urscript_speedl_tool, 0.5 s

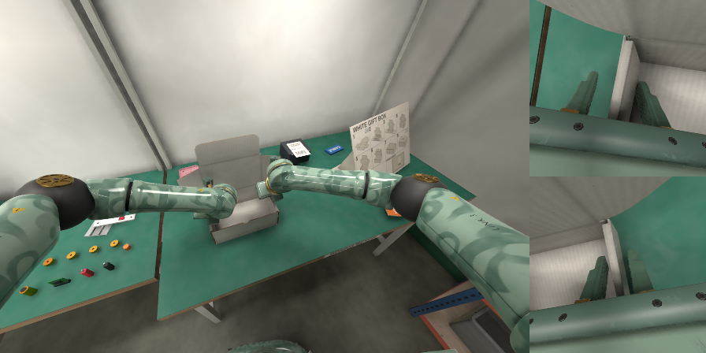R 14 518 431, -16 89 43, 94 1 34, 28. L -208 546 357, -45 83 33, 88 36 31, 52. Base. Camera 586, 0 70 71, 100 0 0

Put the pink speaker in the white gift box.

speedl(in_tool([0.062, 0.000, -0.120, 0.00, 0.00, 0.00]), a=5) # right
rq_move(191) # right
speedl(in_tool([0.041, -0.023, -0.085, -0.20, -0.01, -0.12]), a=5) # left
rq_move(135) # left
set_base([0.000, 0.000, 0.000])
